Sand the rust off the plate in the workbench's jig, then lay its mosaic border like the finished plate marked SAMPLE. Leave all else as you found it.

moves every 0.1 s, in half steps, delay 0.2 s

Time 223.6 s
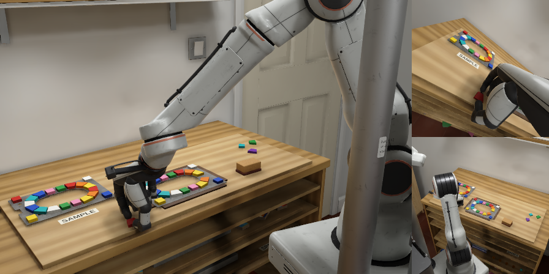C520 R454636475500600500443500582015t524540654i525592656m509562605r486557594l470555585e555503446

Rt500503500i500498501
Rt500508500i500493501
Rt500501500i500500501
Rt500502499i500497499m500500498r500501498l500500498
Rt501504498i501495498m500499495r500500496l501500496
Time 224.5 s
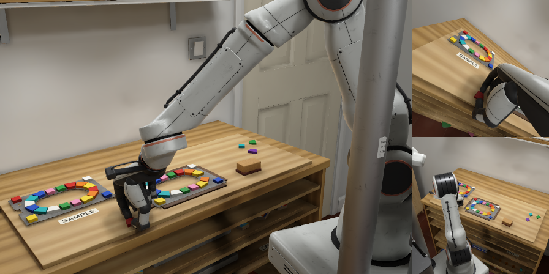C520 R454636475500600500443500582006t525547653i525587655m509561601r486557590l470556581e554503446

Rt500505498m500500496r500501496l500501497
Rt500506498i501493498m500500496r500501496l500501497
Rm500500496r500501496l500501497
Rm500501497r500501497l500501497
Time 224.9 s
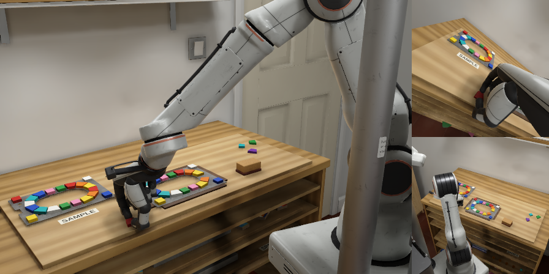C520 R454636475500600500443500582006t525547654i525587655m509561595r486557585l470557577e554503446

R504502498
R504494498m500502498r499502498l500501498
R504484500
R507464508500496500500
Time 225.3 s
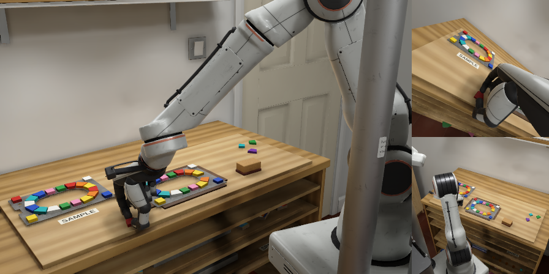C520 R454636475500600500443500582006t524547654i525587656m509562591r486558581l469559573e554503446

R516452521500488500500m500501499r500502499
R533460547500472500500
R548480569500462500500
R543490562500466500500
